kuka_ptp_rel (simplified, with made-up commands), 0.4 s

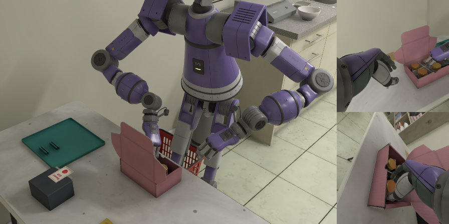R joints 59 39 -95 116 -1 -58 40, 361 -41 59, 29 -21 -93, 59 80 1, 46, tips 16 16 125, 24 77 126, 6 77 125, -10 42 62. L joints -11 61 -3 126 58 -23 15, 361 206 176, 15 -43 -89, -92 27 -29, 25, tips 15 -27 124, 23 -67 125, 6 -67 125, -10 -40 66. Torso joints 496. Base. Camera 1358 671 1054, -72 -44 -54, -54 84 2

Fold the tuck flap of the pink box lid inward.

R: PTP_REL {A1 4.12, A2 2.09, A3 1.94, A4 8.65, A5 6.10, A6 -6.41, A7 -2.49}
R: GRIP(45.7)
R: SET_ring({ring_x 0.0, ring_y -0.4, ring_z 1.6})
L: GRIP(24.9)
